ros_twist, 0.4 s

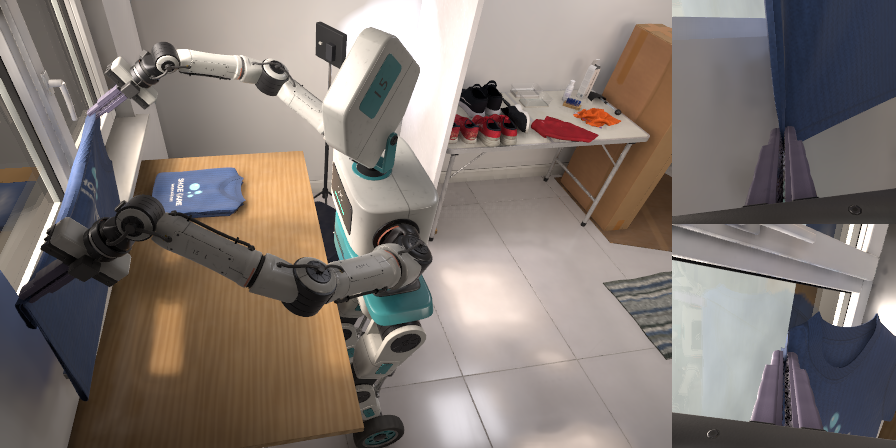R 761 -343 1307, 83 -1 -56, -56 2 -83, 4. L 776 281 1307, 83 -2 -56, -56 2 -83, 3. Base. Camera 402 874 1951, -20 -71 -68, -97 23 5

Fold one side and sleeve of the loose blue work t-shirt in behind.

right_twist: {linear: {x: -0.006, y: 0.000, z: -0.031}, angular: {x: 0.00, y: 0.00, z: -0.01}}
right_gripper: {position: 0.001}
left_twist: {linear: {x: -0.007, y: 0.000, z: -0.031}, angular: {x: 0.00, y: 0.00, z: 0.00}}
left_gripper: {position: 0.000}
cmd_vel: {linear: {x: 0.000, y: 0.000}, angular: {z: 0.000}}
